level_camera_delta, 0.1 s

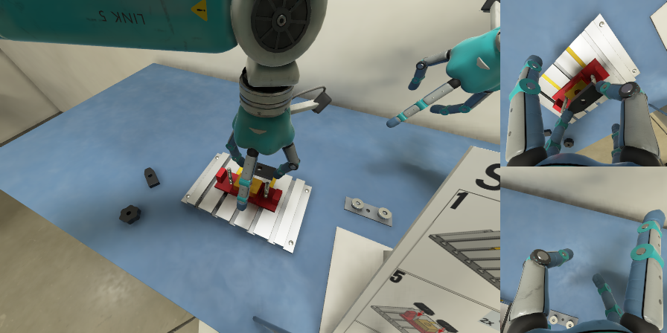R 337 190 319, 6 86 50, 59 37 -71, 43, tips 0 -28 123, 93 0 112, 0 28 123, -96 0 109. L 17 249 192, -1 100 1, 92 1 -39, 48, tips 0 31 123, 75 0 122, 0 -31 123, -76 0 122. Base. Head -6 52. Camera 354, 0 79 61, 100 0 0

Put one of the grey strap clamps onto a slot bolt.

R500500500500500500501t500501500i503500497m500500500r501500501 L515505488500504500485t500483494i500500500m500524491r500500500 B500500500
